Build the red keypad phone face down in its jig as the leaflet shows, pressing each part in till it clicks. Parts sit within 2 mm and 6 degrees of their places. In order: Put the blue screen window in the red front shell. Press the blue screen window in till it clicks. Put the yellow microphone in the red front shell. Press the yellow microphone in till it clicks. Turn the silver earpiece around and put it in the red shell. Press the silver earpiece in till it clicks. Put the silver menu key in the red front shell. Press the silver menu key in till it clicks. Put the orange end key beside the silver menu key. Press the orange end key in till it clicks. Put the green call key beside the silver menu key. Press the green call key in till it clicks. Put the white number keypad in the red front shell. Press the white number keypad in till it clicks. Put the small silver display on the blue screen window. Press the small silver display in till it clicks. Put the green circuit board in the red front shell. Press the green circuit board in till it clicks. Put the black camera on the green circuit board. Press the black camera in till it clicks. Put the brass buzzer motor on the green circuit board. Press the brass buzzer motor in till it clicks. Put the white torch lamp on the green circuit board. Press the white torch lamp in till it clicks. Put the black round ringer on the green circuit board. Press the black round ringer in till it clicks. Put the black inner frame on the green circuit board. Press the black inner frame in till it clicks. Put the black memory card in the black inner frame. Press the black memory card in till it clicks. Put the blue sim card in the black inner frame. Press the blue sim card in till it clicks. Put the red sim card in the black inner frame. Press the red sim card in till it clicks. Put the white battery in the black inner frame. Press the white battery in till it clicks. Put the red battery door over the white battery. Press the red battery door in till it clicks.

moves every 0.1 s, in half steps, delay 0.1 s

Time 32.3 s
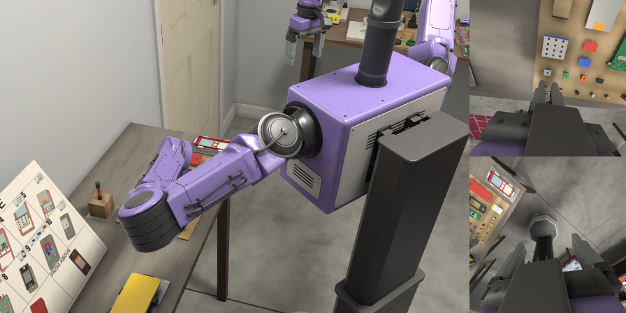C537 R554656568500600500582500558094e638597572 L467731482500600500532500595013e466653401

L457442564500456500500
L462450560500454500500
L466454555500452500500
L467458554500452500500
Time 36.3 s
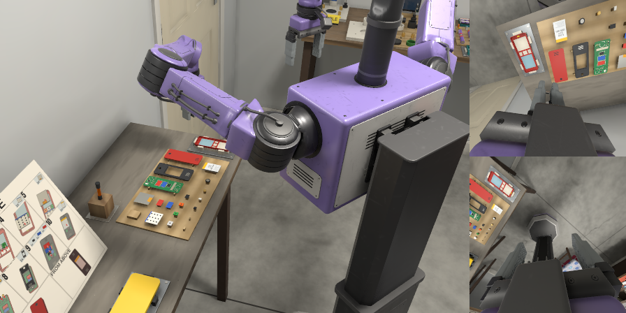C537 R554656569500600500582500558094e638597572 L471707567500600499439499421013e466627489

L528560541502452499500
L527568540501454502500
L522580536501462502500
L521586532501470502500
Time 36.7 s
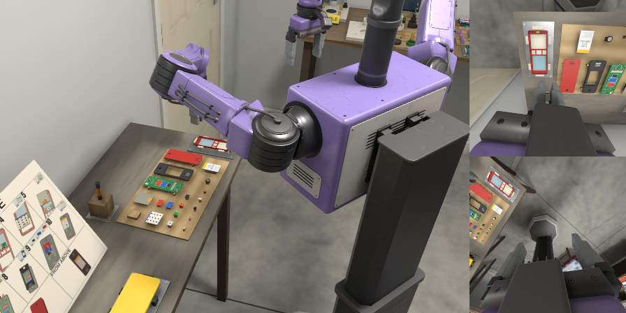C537 R554656569500600500582500558094e638597572 L475716573500600499460500408013e469633495

L514586522
L508574514502492499500
L504548505
L501524502
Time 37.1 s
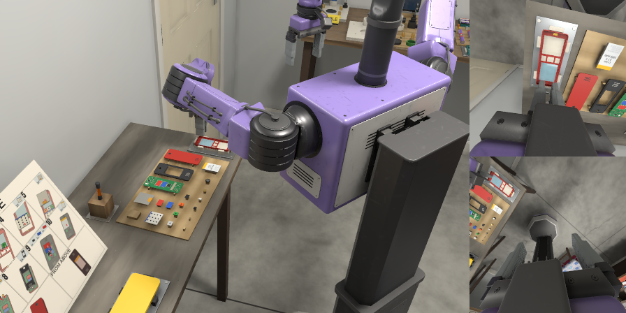C537 R554656569500600500582500558094e638597572 L478731578500600499473500404013e475644501

hold
hold
hold
L500512500
L500524500
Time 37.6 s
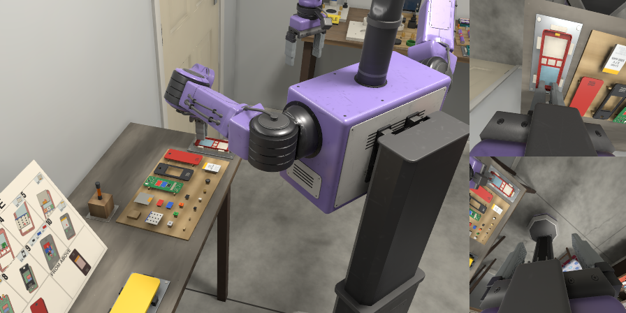C537 R554656569500600500582500558094e638597572 L479733578500600500473500404013e475645501

L500530500
L500522500
L500512500
L500506500501498502505
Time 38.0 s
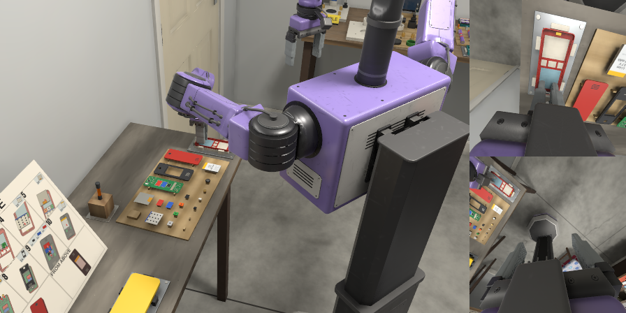C537 R554656569500600500582500558094e638597572 L478737578500600500473500404013e476648502

hold
hold
hold
L499498498
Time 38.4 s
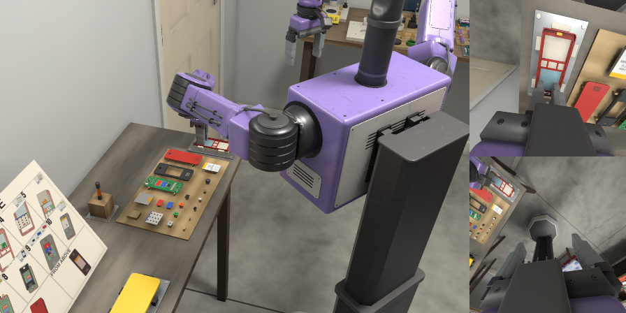C537 R554656569500600500582500558094e638597572 L479738578500600500474500404018e476648502

L499488498
L500476500
L500478500
L502486499500500500508
hold
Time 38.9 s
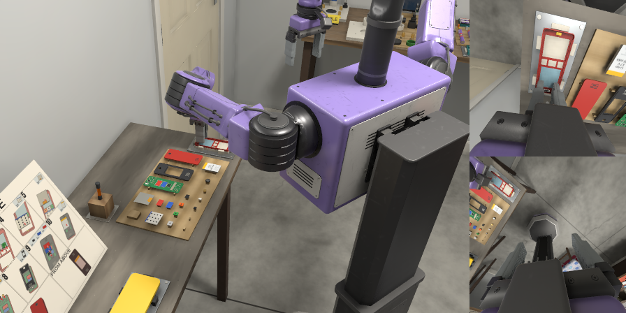C537 R554656569500600500582500558094e638597572 L478735578500600500474500404018e475646501

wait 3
L500500500
hold
hold
L500500500500500500474
L500502500
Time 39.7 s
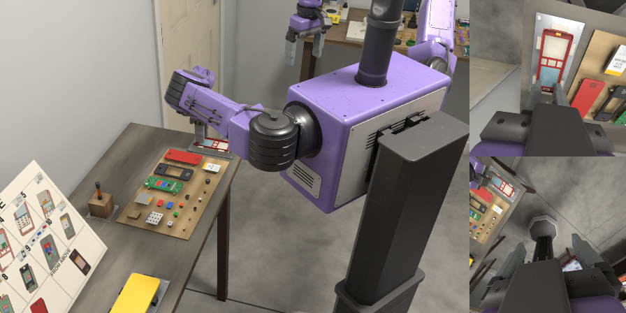C537 R554656569500600500582500558094e638597572 L478734578500600500474500404026e475646501

L500504500
L500508500
L500512500
L500516500
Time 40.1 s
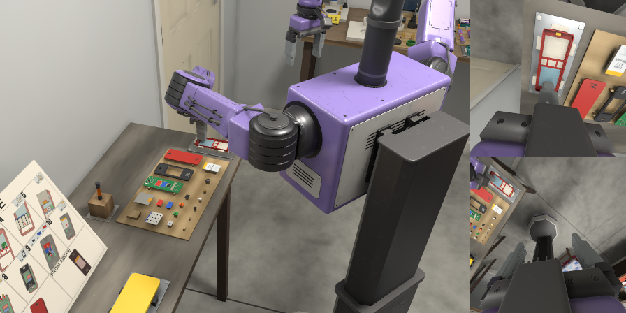C537 R554656569500600500582500558094e638597572 L479735578500600500474500404000e476646501

L500520500
L502524499
L502520499
hold
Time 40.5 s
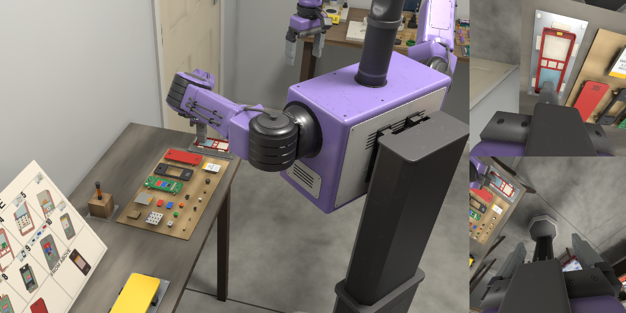C537 R554656568500600500582500558094e638597572 L478737578499600501474501404000e476648502

hold
hold
L502508499
L502496499
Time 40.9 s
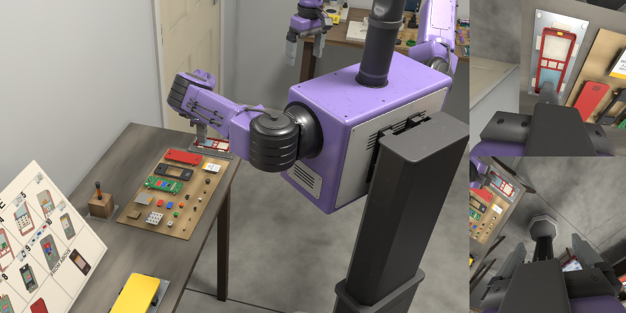C537 R554656568500600500582500558094e638597572 L478737578499600501474501403000e476648502

L500486500498500497500
L500474500
L499466498
L501460494
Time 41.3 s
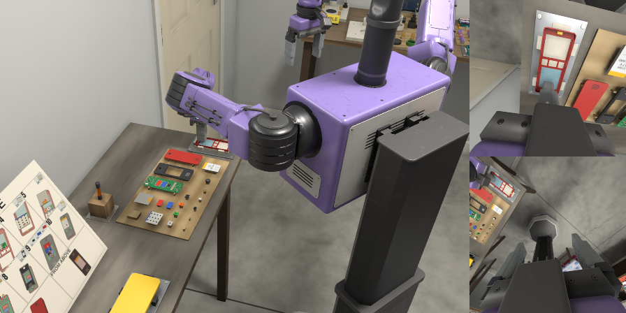C537 R554656569500600500582500558094e638597572 L478735578500600500474500403000e476646501

L493444480
L487426462500502500526
L474412437500514500500
L470410418500530500500
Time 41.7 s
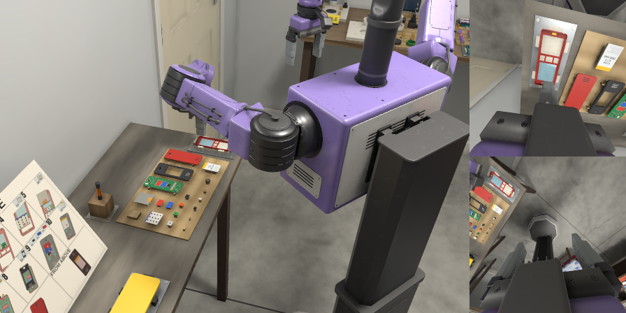C537 R554656569500600500582500558094e638597572 L477725575500600500473500404022e469637495

L466418406498542501500
L467430405497548500500
L470446408497548500500
L472456411499548498500
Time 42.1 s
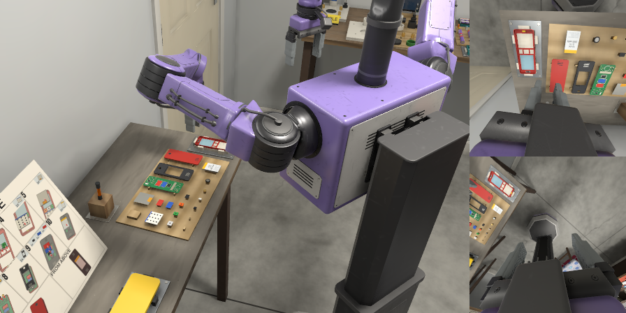C537 R554656568500600500582500558094e638597572 L472711560499600501452500412026e460626480

L473466413499548498500
L473472413497550500500
L476478413497550500500
L476484413498550501500
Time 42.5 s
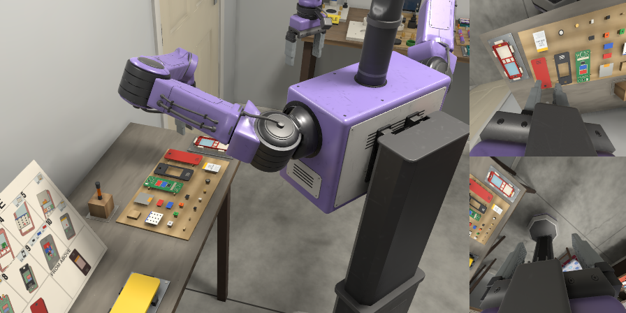C537 R554656569500600500582500558094e638597572 L467706545500600501429500429026e455622465

L477492415500548500500
L480498415500548500500
L482504414497548500500
L484508415497548500500
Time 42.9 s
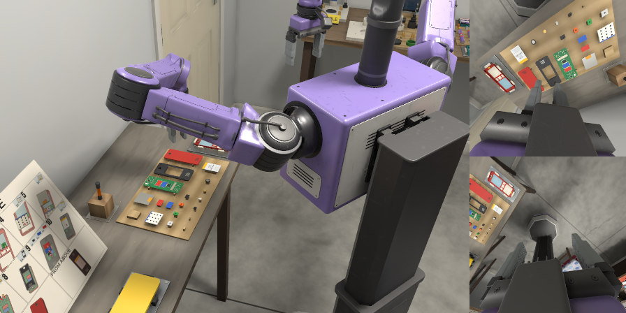C537 R554656569500600500582500558094e638597572 L463704531500600501412500452026e453622450

L484516415498548501500
L487522415500548500500
L490528413500548500500
L495534412497548500500
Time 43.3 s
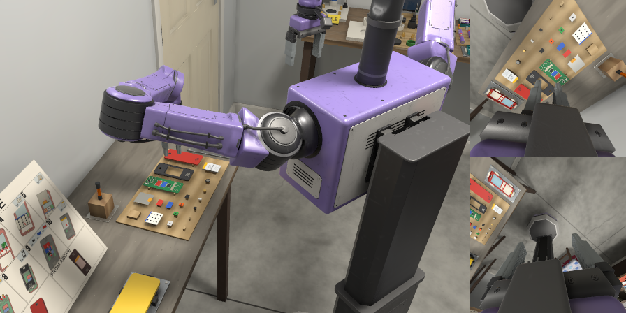C537 R554656569500600500582500558094e638597572 L461707516500600501402500479026e453625435

L496542411497548500500
L499548411498548501500
L502558409500548500500
L508566407500546500500
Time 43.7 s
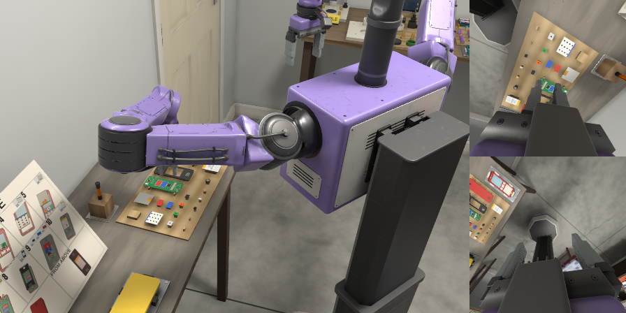C537 R554656569500600500582500558094e638597572 L460713503500600500400500504026e454632423

L510574408499538498500
L510576418498528501500
L509572434
L507564452498506501500
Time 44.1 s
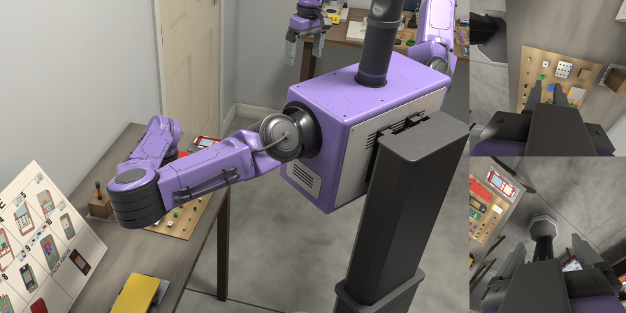C537 R554656568500600500582500558094e638597572 L462726486500600501404500529026e465652403

L504542475
L502522489
hold
hold
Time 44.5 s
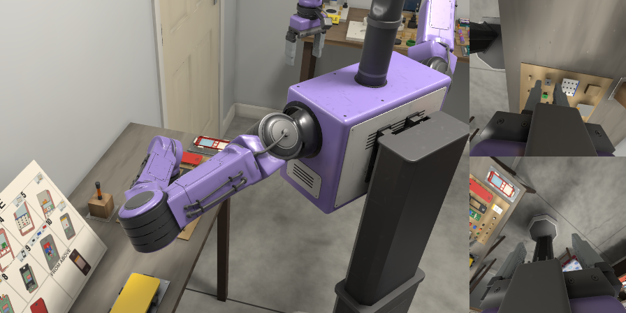C537 R554656569500600500582500558094e638597572 L462733482500600500405500530026e467654401

hold
L500508500500502500496
L498516501
L498526501
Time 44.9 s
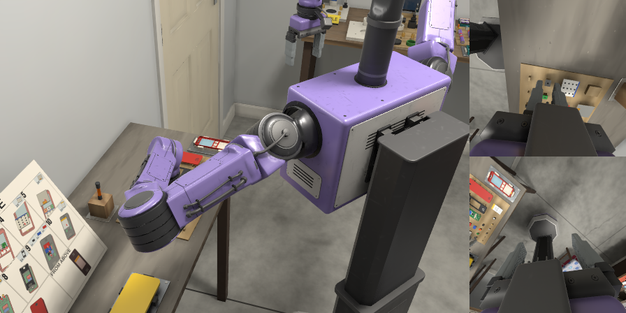C537 R554656569500600500582500558094e638597572 L462734482500600500405500530022e467654401

L500528503
L501520502
L500510500
hold
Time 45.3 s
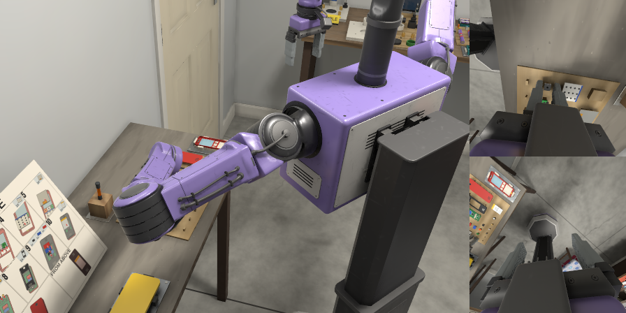C537 R554656569500600500582500558094e638597572 L462738482500600500405500531022e464652404

L500500500500500500497
hold
L500500500500502500497
hold
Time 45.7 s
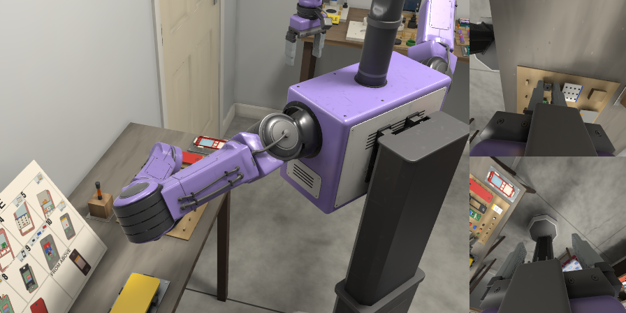C537 R554656569500600500582500558094e638597572 L462738482500600500405500531016e464652404

L500500500500500500497
hold
L500500500500500500497
hold
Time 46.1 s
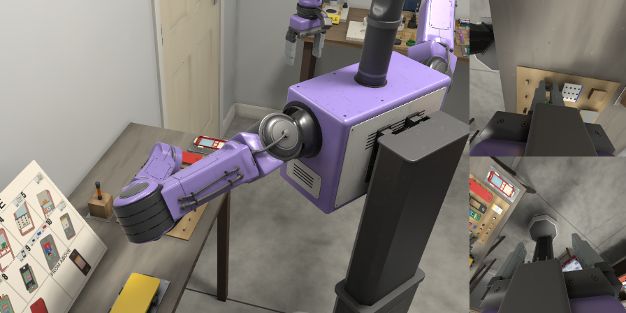C537 R554656569500600500582500558094e638597572 L462738482500600500405500531012e464652404

hold
L500500500500500500497
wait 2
L500486500
L500468503
L505444521
L513426545
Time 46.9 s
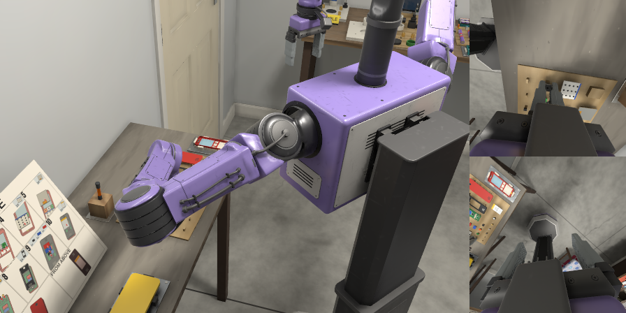C537 R554656569500600500582500558094e638597572 L462734482500600500405500531012e465653403

L521420576
L527422597e433370621
L529434613498498501500e441364650
L533446622500496500500
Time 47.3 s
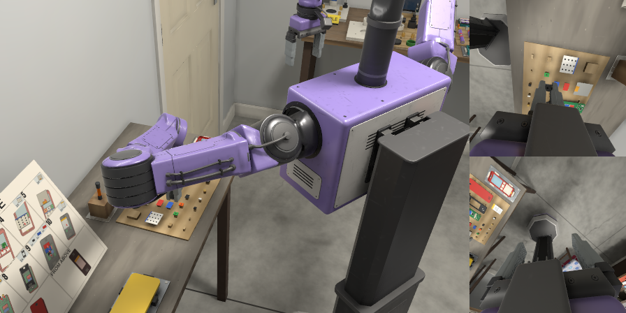C537 R554656569500600500582500558094e638597572 L466721497499600500405499531012e455635420

L538464629
L538480633
L540498635502498499500
L541510636
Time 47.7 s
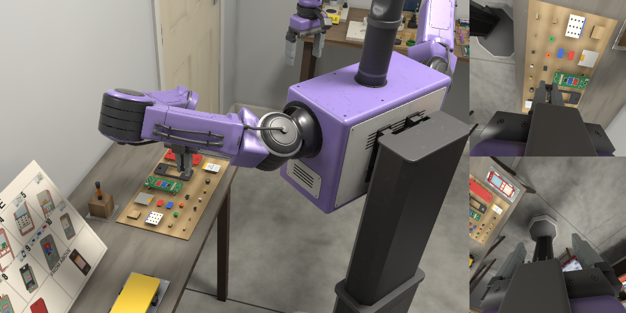C537 R554656568500600500582500558094e638597572 L472716518499600499404499530012e452623447

L542520635502496499500
L542524635
L544528634503496498500
L543530632
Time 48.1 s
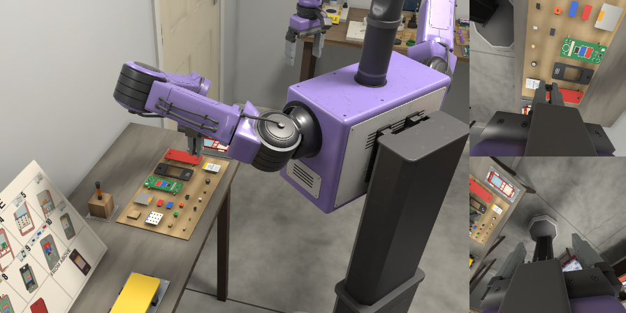C537 R554656569500600500582500558094e638597572 L479720541500600499404500528012e457625471

L542534628
L541536626503498500500
L536538617
L533540605
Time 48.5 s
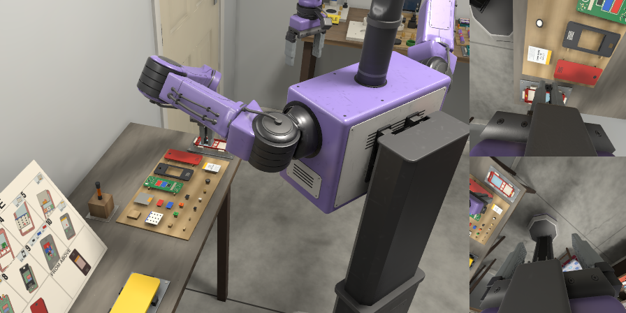C537 R554656569500600500582500558094e638597572 L486725562500600499404500527012e466632491

L526542583
L519542563
L510530537
hold
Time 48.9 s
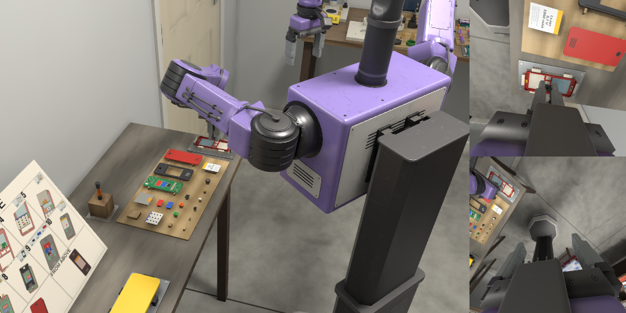C537 R554656569500600500582500558094e638597572 L490731574500600499404500527012e473639499

hold
hold
hold
hold
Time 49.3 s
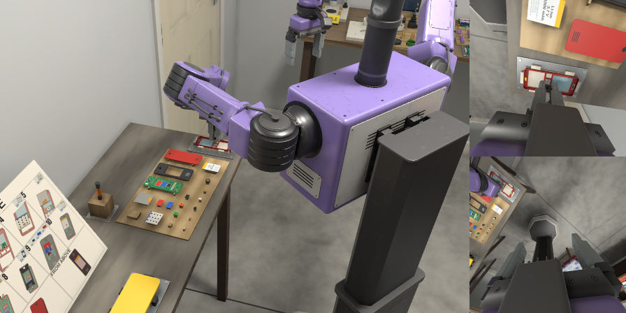C537 R554656569500600500582500558094e638597572 L490732575500600500404500527012e475641501

L500514500
L500526500
L500532500
L498524501
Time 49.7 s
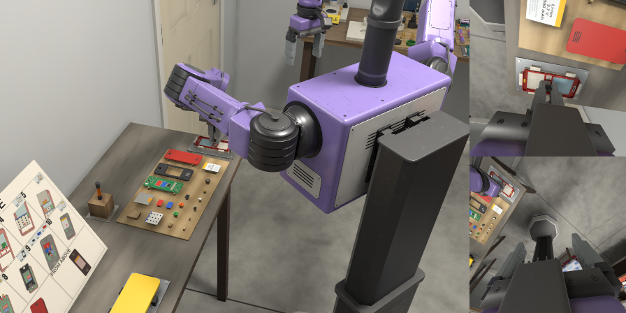C537 R554656569500600500582500558094e638597572 L490736575500600500404500527012e476643501

L500514500
L500506500500500500513
hold
hold
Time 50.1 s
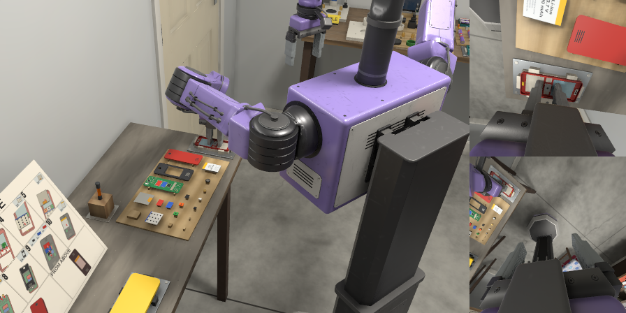C537 R554656569500600500582500558094e638597572 L490738575500600500404500527025e476644502

hold
L500498500
L500488500
L500476500
L500476500
hold
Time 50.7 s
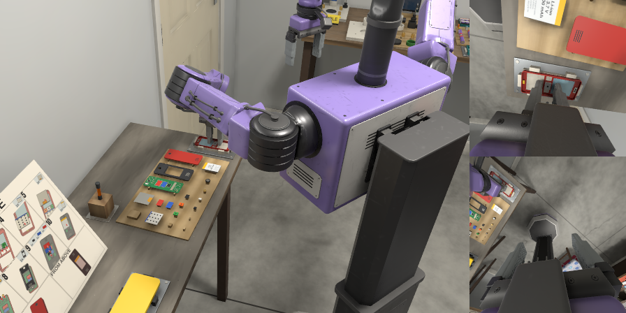C537 R554656569500600500582500558094e638597572 L490735575500600500404500527025e476642501

hold
hold
L499502498500500500475
hold
L499506498
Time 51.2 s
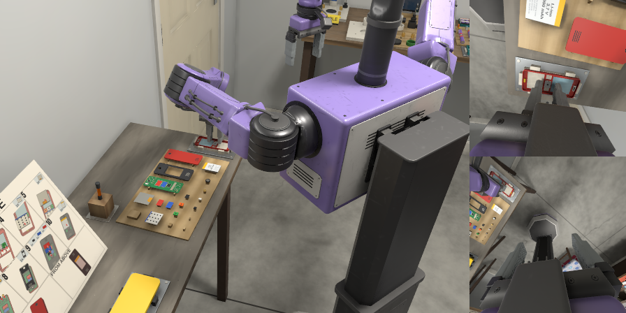C537 R554656569500600500582500558094e638597572 L490734575500600500404500527000e476642501

L500508500
L500512500
L500516500
L500522500
